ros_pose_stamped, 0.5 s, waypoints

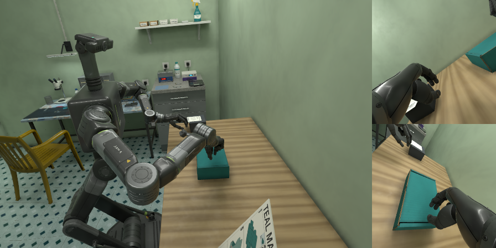R 475 -187 970, 7 10 -99, 55 83 12, 20, tips 15 29 124, 23 64 126, 6 64 126, -10 40 66, -22 39 60. L 404 194 945, 65 -9 -75, -74 13 -66, 17, tips 15 -31 125, 23 -63 126, 6 -63 125, -10 -40 66, -21 -39 59. Base. Camera 255 -999 1548, 12 89 -44, 98 -17 -8
right_pose: {position: {x: 0.4747, y: -0.1875, z: 0.9703}, orientation: {x: 0.290, y: 0.955, z: 0.057, w: 0.018}}
right_gripper: {position: 0.0200}
right_thumb: {thumb_x: 0.0152, thumb_y: 0.0292, thumb_z: 0.1243}
right_index: {index_x: 0.0234, index_y: 0.0640, index_z: 0.1257}
right_middle: {middle_x: 0.0061, middle_y: 0.0645, middle_z: 0.1255}
right_ring: {ring_x: -0.0099, ring_y: 0.0403, ring_z: 0.0663}
right_little: {little_x: -0.0215, little_y: 0.0392, little_z: 0.0596}
left_pose: {position: {x: 0.4041, y: 0.1944, z: 0.9450}, orientation: {x: -0.604, y: 0.714, z: -0.264, w: 0.235}}
left_gripper: {position: 0.0170}
left_thumb: {thumb_x: 0.0149, thumb_y: -0.0311, thumb_z: 0.1247}
left_index: {index_x: 0.0234, index_y: -0.0628, index_z: 0.1256}
left_middle: {middle_x: 0.0063, middle_y: -0.0635, middle_z: 0.1252}
left_ring: {ring_x: -0.0099, ring_y: -0.0403, ring_z: 0.0657}
left_little: {little_x: -0.0213, little_y: -0.0392, little_z: 0.0592}
base: {forward: 0.0000, left: 0.0000, turn_left: 0.000}

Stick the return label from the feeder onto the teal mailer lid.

right_pose: {position: {x: 0.4743, y: -0.1871, z: 0.9702}, orientation: {x: 0.290, y: 0.955, z: 0.057, w: 0.018}}
right_gripper: {position: 0.0201}
right_thumb: {thumb_x: 0.0153, thumb_y: 0.0290, thumb_z: 0.1246}
right_index: {index_x: 0.0236, index_y: 0.0642, index_z: 0.1258}
right_middle: {middle_x: 0.0065, middle_y: 0.0638, middle_z: 0.1255}
right_ring: {ring_x: -0.0100, ring_y: 0.0405, ring_z: 0.0664}
right_little: {little_x: -0.0211, little_y: 0.0385, little_z: 0.0591}
left_pose: {position: {x: 0.3928, y: 0.3381, z: 0.9287}, orientation: {x: -0.570, y: 0.641, z: -0.384, w: 0.342}}
left_thumb: {thumb_x: 0.0148, thumb_y: -0.0305, thumb_z: 0.1249}
left_index: {index_x: 0.0233, index_y: -0.0629, index_z: 0.1257}
left_middle: {middle_x: 0.0059, middle_y: -0.0636, middle_z: 0.1248}
left_ring: {ring_x: -0.0103, ring_y: -0.0405, ring_z: 0.0650}
left_little: {little_x: -0.0214, little_y: -0.0391, little_z: 0.0591}
